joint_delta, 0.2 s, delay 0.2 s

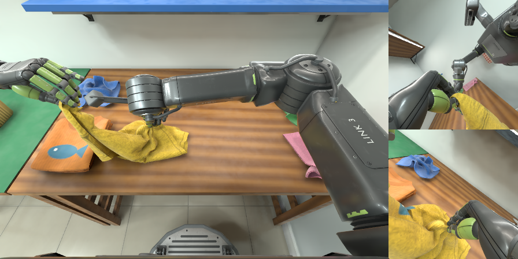R joints 92 1 -91 100 -126 85 -82, 436 139 97, 0 13 -99, 100 10 1, 0, tips 16 43 125, 22 55 127, 2 48 124, -12 47 122, -28 49 109. L joints 38 62 -13 88 148 -94 -65, 385 287 228, -7 -70 -71, 6 71 -71, 0, tips 15 -39 125, 22 -52 126, 6 -48 125, -12 -47 122, -28 -87 110. Torso joints 307. Base. Head 0 52. Camera 98 3 489, 62 0 -78, 0 -100 0

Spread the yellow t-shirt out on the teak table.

R512511515511519509499500t506543475i497473487m503491495r500501500l500500500 L504500499499500499503500t506459475i497528486m500511494r500500500l500498499 B500500500 E501500
